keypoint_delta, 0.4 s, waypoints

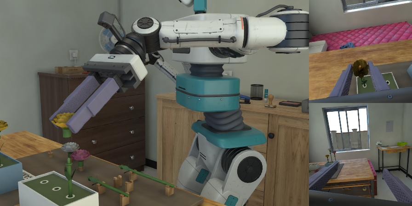R -187 66 1516, -69 7 -72, -69 23 69, 128. L -156 128 555, -54 60 -59, -73 0 68, 43. Camera 1139, 0 17 99, 100 0 0

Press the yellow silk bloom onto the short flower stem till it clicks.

R500500500500500500500500499 L500525501503500498497500504
